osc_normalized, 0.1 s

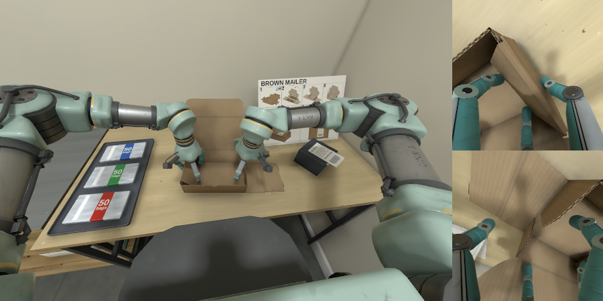R 475 -138 75, 31 -3 -95, 10 100 0, 124, tips 0 -68 147, 69 39 141, -54 31 148. L 483 71 41, 0 0 -100, 18 98 0, 67, tips 0 33 151, 43 -27 146, -34 -22 144. Base. Camera 106 -11 520, 69 -9 -72, -13 -99 0

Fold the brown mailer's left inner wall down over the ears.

[-0.026, -0.013, 0.063, 0.031, 0.008, 0.043, -1.00, 0.000, -0.052, -0.027, 0.044, 0.026, -0.033, -0.082, 0.045, -0.054, 0.000, 0.000, 0.000, 0.000, 0.000, 0.000, 0.26, 0.000, 0.000, 0.000, 0.000, 0.000, 0.000, 0.000, 0.000, 0.000, 0.000, 0.000, 0.000]
